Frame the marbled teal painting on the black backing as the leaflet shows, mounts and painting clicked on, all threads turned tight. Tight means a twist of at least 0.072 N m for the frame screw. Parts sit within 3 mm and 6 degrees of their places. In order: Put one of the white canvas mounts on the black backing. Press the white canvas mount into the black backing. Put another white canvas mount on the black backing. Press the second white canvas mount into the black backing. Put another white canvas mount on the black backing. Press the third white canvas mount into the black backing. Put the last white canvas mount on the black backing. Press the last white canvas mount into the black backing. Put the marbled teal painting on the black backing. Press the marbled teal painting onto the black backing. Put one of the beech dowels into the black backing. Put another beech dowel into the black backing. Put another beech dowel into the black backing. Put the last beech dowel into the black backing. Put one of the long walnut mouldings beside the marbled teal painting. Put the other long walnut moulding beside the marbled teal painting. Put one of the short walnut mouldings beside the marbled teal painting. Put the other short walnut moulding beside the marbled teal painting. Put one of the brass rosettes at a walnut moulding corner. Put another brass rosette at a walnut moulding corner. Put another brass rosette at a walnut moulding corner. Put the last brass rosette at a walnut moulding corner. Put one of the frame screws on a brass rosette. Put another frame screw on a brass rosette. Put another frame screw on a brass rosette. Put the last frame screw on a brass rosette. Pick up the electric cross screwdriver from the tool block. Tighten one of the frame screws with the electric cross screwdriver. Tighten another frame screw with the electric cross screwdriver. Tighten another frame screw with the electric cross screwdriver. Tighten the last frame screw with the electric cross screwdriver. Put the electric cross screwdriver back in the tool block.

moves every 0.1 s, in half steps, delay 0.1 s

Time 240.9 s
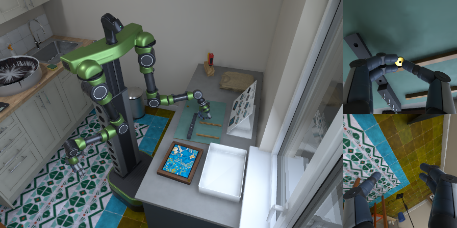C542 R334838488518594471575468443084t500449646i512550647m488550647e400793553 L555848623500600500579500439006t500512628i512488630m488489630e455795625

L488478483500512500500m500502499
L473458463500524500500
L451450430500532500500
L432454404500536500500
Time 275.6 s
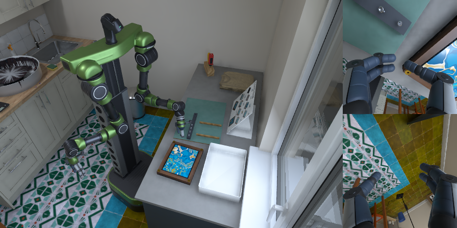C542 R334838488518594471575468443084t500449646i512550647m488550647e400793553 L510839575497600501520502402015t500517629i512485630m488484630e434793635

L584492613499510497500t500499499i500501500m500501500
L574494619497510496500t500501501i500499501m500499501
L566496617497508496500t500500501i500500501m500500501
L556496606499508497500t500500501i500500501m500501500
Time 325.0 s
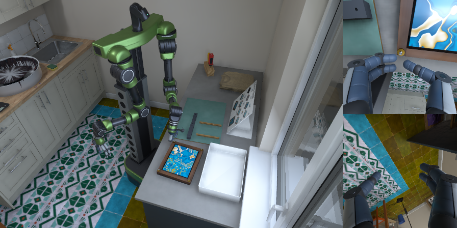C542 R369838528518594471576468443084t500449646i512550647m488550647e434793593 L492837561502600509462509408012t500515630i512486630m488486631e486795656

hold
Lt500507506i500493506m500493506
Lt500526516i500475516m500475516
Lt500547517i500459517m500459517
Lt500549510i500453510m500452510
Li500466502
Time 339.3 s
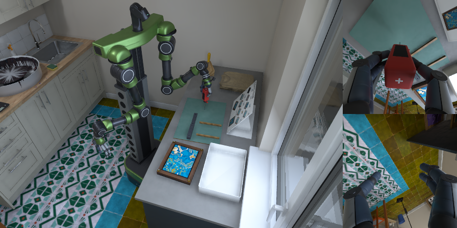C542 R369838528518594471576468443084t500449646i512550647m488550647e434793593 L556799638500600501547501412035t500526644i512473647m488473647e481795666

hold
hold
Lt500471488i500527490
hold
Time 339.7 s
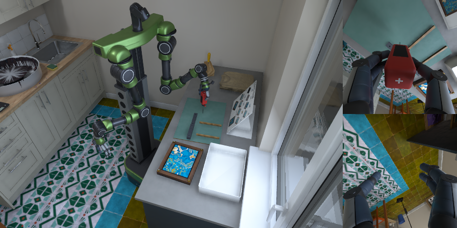C542 R369838528518594471576468443084t500449646i512550647m488550647e434793593 L554799633500600500543500410035t500526644i512473647m488473647e480795666

hold
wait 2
L498498504
hold
hold
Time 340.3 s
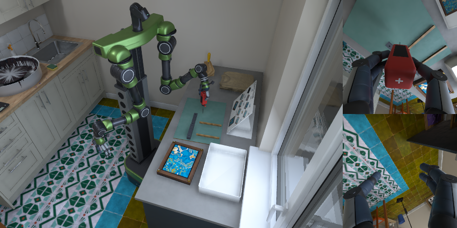C542 R369838528518594471576468443084t500449646i512550647m488550647e434793593 L554799633500600500543500410035t500526644i512474647m488473647e480795666

hold
hold
L478498458500510500500
L455498417500520500500
L435498383500530500500
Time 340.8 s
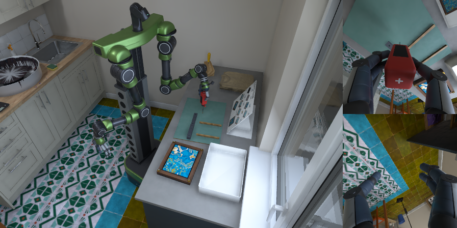C542 R369838528518594471576468443084t500449646i512550647m488550647e434793593 L551800629499600500539500408035t500526644i512474647m488473647e480795667

L426498370500532500500
L421496368500532500500
L419496367498532499500
L418496369497532501500
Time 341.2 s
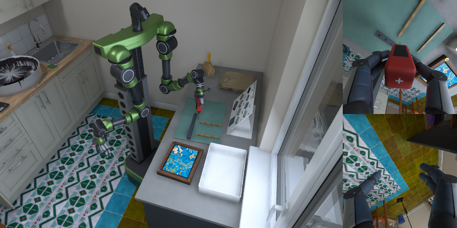C542 R369838528518594471576468443084t500449646i512550647m488550647e434793593 L540800608500600501523501403035t500526644i512474647m488473647e482795667

L415496370497530501500
L415494371497528501500
L413494371497528501500
L411494370497526501500
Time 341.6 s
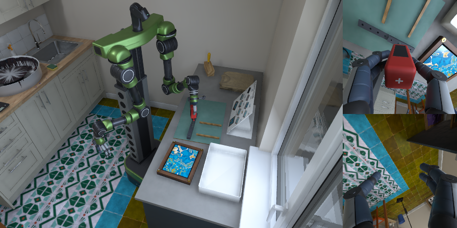C542 R369838528518594471576468443084t500449646i512550647m488550647e434793593 L527799588500600501507501400035t500526644i512474647m488473647e487795662

L411494370497526501500
L410494372497526501500
L412494372499524502500
L411492374499524502500
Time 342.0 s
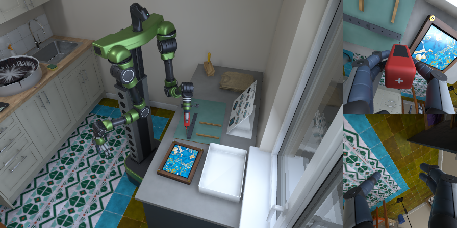C542 R369838528518594471576468443084t500449646i512550647m488550647e434793593 L514799568500600501494501400035t500526644i512474647m488473647e490794650

L412492372498524499500
L409492373498524499500
L409492373497524501500
L409492373497524501500
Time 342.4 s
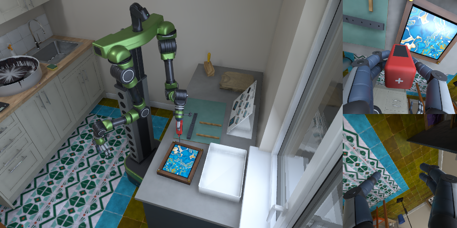C542 R369838528518594471576468443084t500449646i512550647m488550647e434793593 L500799548500600501481501402035t500526644i512474647m488473647e490791636

L411492374497526501500
L411492374497526501500
L411490374497526501500
L412490372497526501500
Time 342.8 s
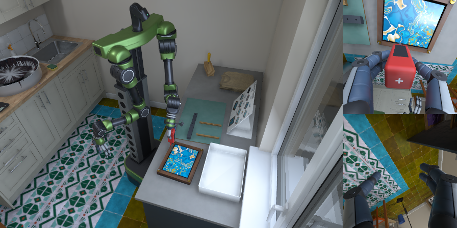C542 R369838528518594471576468443084t500449646i512550647m488550647e434793593 L488799531500600501469501405035t500526644i512474647m488473647e488786624

L414490373497528501500
L414490373497530501500
L418490378498532499500
L431488392498536499500
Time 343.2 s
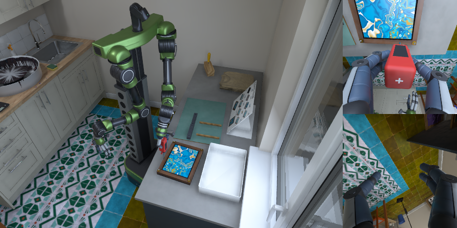C542 R369838528518594471576468443084t500449646i512550647m488550647e434793593 L473798509500600501453501412035t500526644i512474647m488473647e483773604

L448488414497536501500
L469490443497528501500
hold
hold
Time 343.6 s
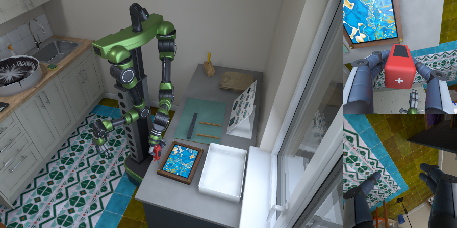C542 R369838528518594471576468443084t500449646i512550647m488550647e434793593 L466797497500600501440501420035t500526644i512474647m488473647e481764595

hold
hold
hold
hold
hold
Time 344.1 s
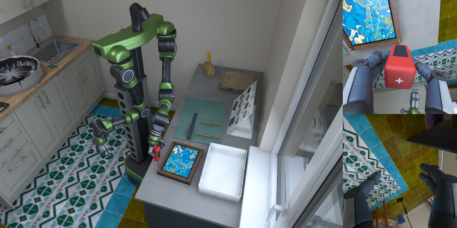C542 R369838528518594471576468443084t500449646i512550647m488550647e434793593 L466797497500600500439500421035t500526644i512474647m488473647e481763594

hold
L500494504
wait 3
L503512504
L505526504
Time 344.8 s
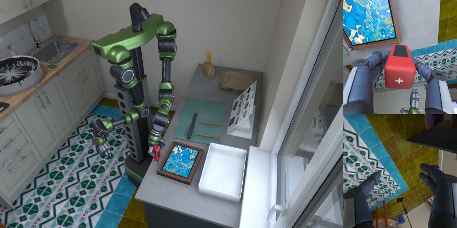C542 R369838528518594471576468443084t500449646i512550647m488550647e434793593 L466797497500600500439500421035t500526644i512474647m488473647e481763594

L506534505t500472489i500527489
L503530504
L501522503
L499516502
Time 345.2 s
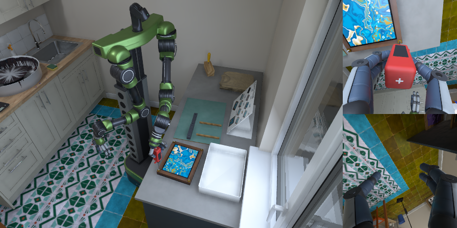C542 R369838528518594471576468443084t500449646i512550647m488550647e434793593 L467803497500600500439500421035t500526645i512474646m488473647e481765595

L498514504500500500500
L500514504
hold
L502514505
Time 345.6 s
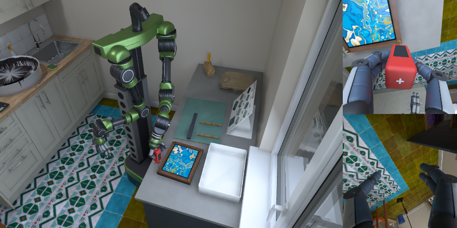C542 R369838528518594471576468443084t500449646i512550647m488550647e434793593 L467803497500600500439500421035t500526645i512474646m488474646e481764595

hold
L500516504
hold
hold
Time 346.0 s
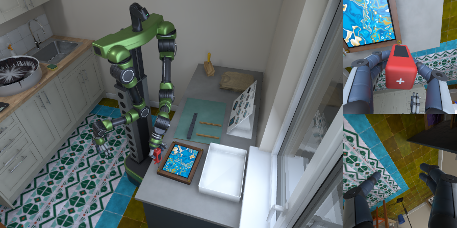C542 R369838528518594471576468443084t500449646i512550647m488550647e434793593 L467803497500600500439500421035t500527645i512474646m488474646e481764595

hold
hold
L501516507
hold
